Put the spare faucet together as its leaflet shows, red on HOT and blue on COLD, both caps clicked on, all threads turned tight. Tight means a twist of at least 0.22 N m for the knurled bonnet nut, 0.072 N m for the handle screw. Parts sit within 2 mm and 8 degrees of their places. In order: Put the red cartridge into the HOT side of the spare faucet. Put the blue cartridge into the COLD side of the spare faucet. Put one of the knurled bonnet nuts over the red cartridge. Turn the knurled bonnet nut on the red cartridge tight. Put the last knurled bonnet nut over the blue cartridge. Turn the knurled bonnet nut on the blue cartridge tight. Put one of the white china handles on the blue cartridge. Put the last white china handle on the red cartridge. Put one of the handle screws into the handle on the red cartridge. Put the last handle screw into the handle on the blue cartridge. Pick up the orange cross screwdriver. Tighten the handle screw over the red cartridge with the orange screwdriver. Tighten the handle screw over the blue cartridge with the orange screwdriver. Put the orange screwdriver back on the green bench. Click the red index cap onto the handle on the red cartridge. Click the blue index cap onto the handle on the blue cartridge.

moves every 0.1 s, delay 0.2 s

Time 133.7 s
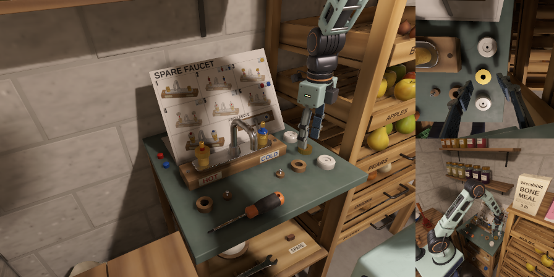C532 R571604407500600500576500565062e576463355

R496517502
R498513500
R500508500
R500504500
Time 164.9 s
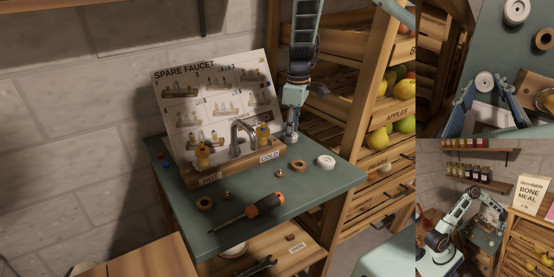C532 R564611426500600500448500414047e546483362

hold
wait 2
R498487499500497500500
R496474497500494500500
R487466490500488500500
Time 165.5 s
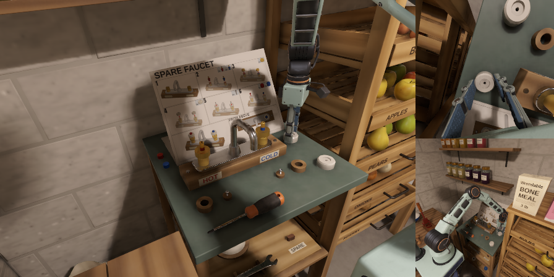C532 R564611426500600500449500414047e546483362

R479464484500482500500
R474463481500478499500
R475464481499476499500
R475464482499476500500
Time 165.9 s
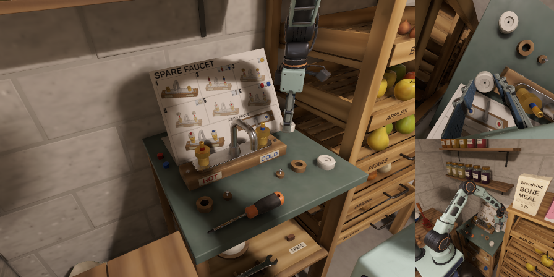C532 R557596421500600501468501405047e546473354

R476464482499477500500
R477465483499480500500
R479470485499484500500
R485483489499490500500
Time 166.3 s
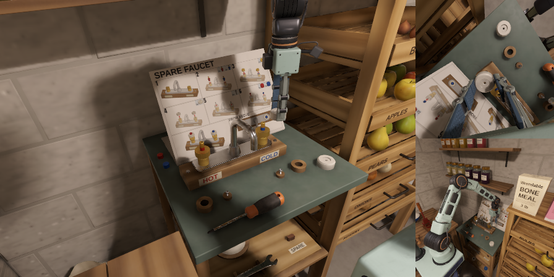C532 R546579413500600501504501400047e546461341

R490495493
R496501497
hold
R500500500
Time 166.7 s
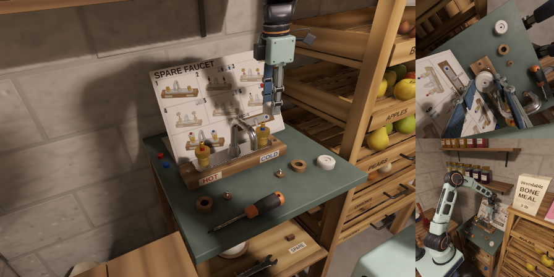C532 R541573409500600500516500401047e547456335

hold
R498501500
R491505499
R485510498
R488514499
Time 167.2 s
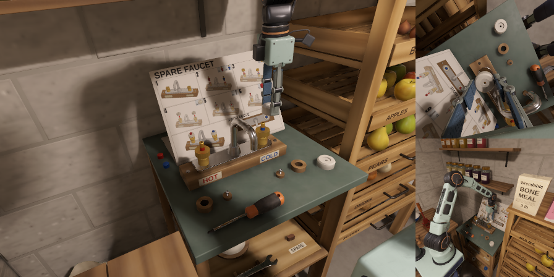C532 R540574409500600500516500401047e547456335

R493514500
R498509500
R500505499
R500502500
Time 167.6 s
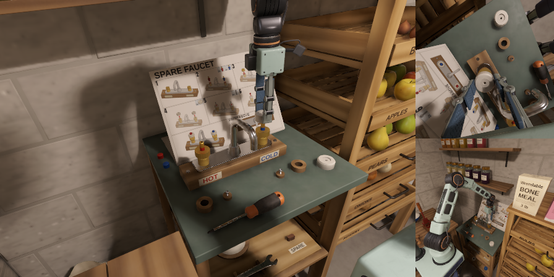C532 R535580408500600500516500401047e543459336

hold
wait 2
R501501500
R501503500
R500504500
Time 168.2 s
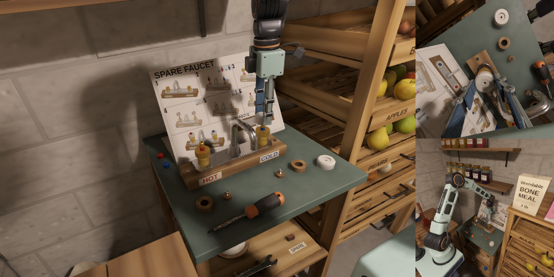C532 R535580408500600500516500401047e543459337

R500505500
R500505499
R500505499
R500504500
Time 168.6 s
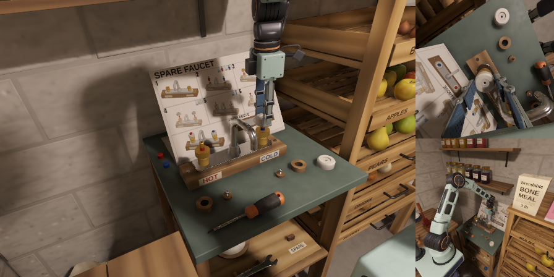C532 R535582408500600500516500401047e543460338

R500505500
R500505500
R500505500
R500505500
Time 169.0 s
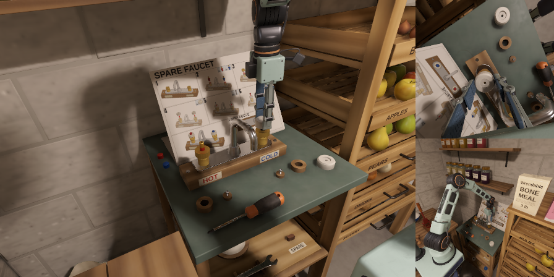C532 R536584408500600500516500401047e542461338

R500500500
hold
hold
hold
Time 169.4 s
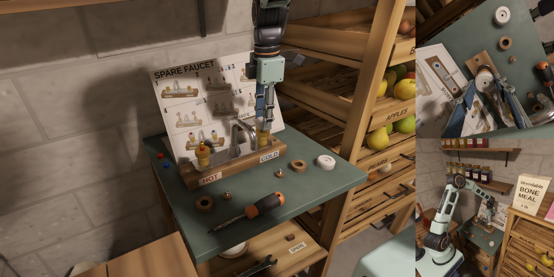C532 R536585408500600500516500401047e542461339

hold
hold
R500500500500500500515
hold
hold
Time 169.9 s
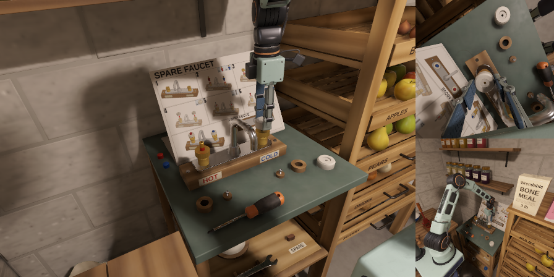C532 R536585408500600500516500401047e542461339

hold
R500495500500500500505
R500483500
R505476498500498500500
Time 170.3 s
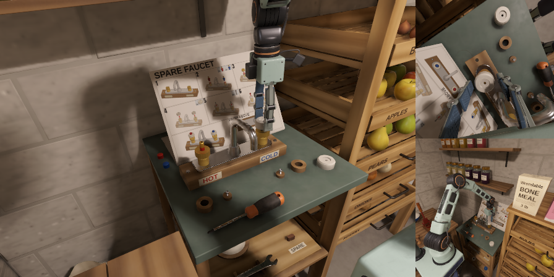C532 R536584408500600500516500401064e542461339

R516480492500495500500
R529491487500492500500
R539505484500488500500
R543516482500486500500
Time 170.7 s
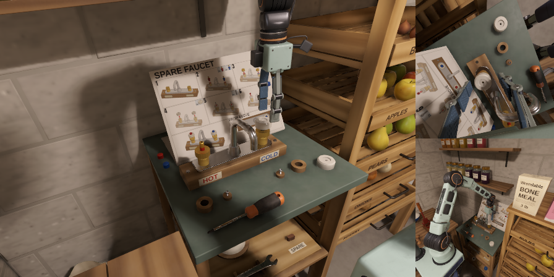C532 R540576406500600500521500402067e546456334

R543522481500486500500
R543526481500485499500
R541528482500485499500
R538530483499486500500
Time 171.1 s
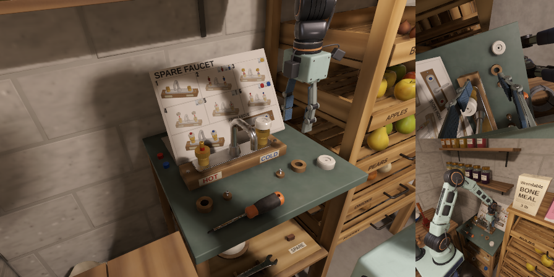C532 R559584398500600500541501409067e555452334

R537531485500488500500
R530529488500491499500
R518525491500495499500
R509517495
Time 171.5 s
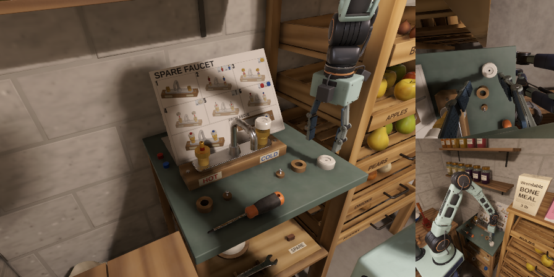C532 R576597391499600500558501419067e564454341

R503507499
hold
hold
R500500500
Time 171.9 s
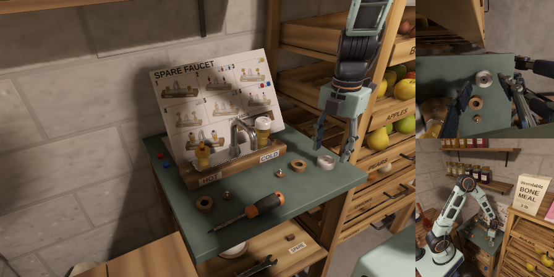C532 R579603389500600500561500421067e567457346

R499504500
R497513501
R497518501
R498516501
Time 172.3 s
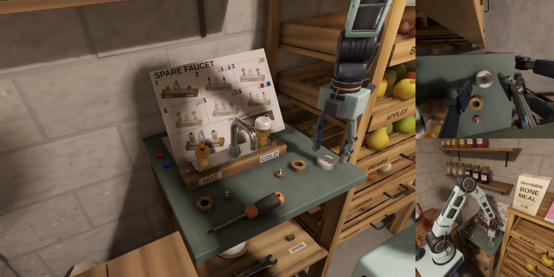C532 R579604389500600500561500420067e567457346

R499511500
R500507500
hold
R500501500
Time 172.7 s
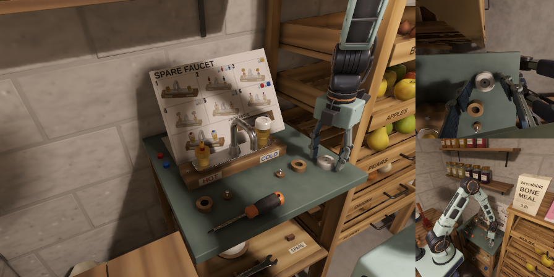C532 R578610389500600500561500420067e567461351

R500500500500499500460
R500500500500499500460
R500500500500500500460
R500500500500500500460
